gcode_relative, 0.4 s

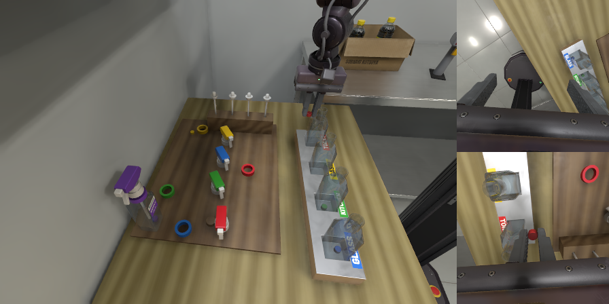R 187 -476 194, 0 0 -100, 58 -82 0, 15. L 440 -51 386, 0 0 -100, 0 -100 0, 110. Base. Camera 723 -284 562, -52 -49 -70, -67 74 -2

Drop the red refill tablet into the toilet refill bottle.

T1 G91 G1 X-62.0 Y11.9 Z1.6 A0.0 B0.0 C0.0 S13.2
T2 G91 G1 X-0.3 Y0.4 Z0.1
